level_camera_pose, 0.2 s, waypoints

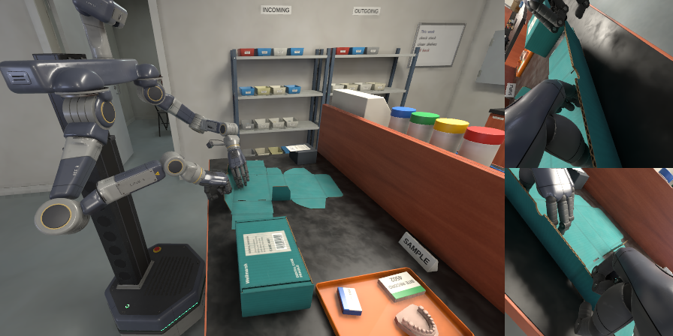R -119 468 720, 19 98 10, 87 -22 45, 4, tips 17 24 106, 21 42 63, 6 44 74, -10 40 67, -21 39 60. L -71 501 908, 21 98 1, -12 1 99, 90, tips 12 5 125, 18 -100 125, 4 -99 125, -12 -100 122, -28 -99 105. Base. Camera 1337, -1 44 90, 100 2 0
R470617430519598510587478545004t500500500i500500500m500500500r500500500l500500500 L482625477521598501488501599090t500500500i500500500m500500500r500500500l500500500 B500500500

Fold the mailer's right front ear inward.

R471617430519598510587479545004 L483630478520598500489502599089t506499500i505501500l500499500
